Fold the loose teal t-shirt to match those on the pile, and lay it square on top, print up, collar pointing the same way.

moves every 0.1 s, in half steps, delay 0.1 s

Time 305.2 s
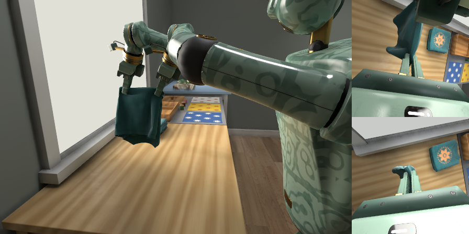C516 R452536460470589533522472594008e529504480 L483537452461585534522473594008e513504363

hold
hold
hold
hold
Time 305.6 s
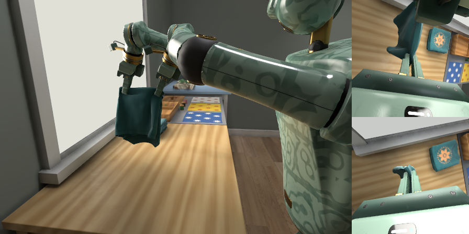C516 R452536460470589533522472594008e529504480 L483537452461585534522473594008e513504363

hold
hold
Re503490499
Re507474497
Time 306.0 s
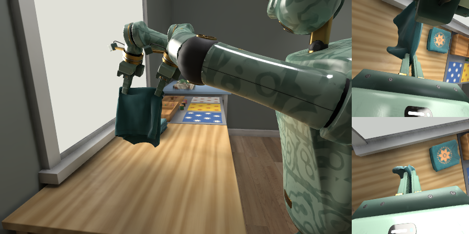C516 R452536460470589533522472594008e529504480 L483537452461585534522473594008e513504363

R501498498e509468496
Re508472495
hold
hold
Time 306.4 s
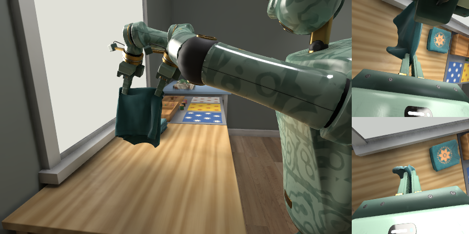C516 R452536459470589534522472594008e530499479 L483537452461585534522473594008e513504363

hold
hold
hold
B500497500
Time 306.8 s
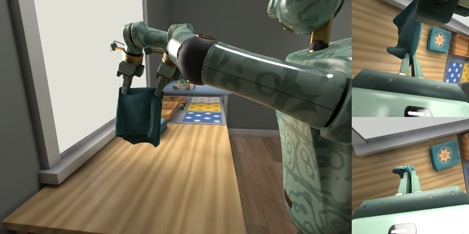C516 R452536459470589533522472594008e530498479 L483537452461585534522473594008e513504363

B501491501
B502483502
L501500503 B503476502
B503469502
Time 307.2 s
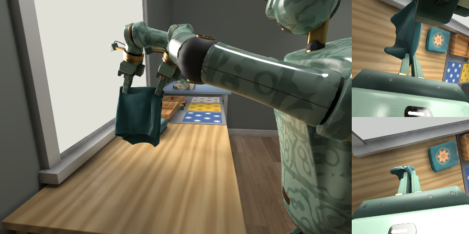C516 R452536464470589533521472594008e530498483 L483537457461585534522473594008e513504367

B504462503
B505455504
B505450504
B506444504
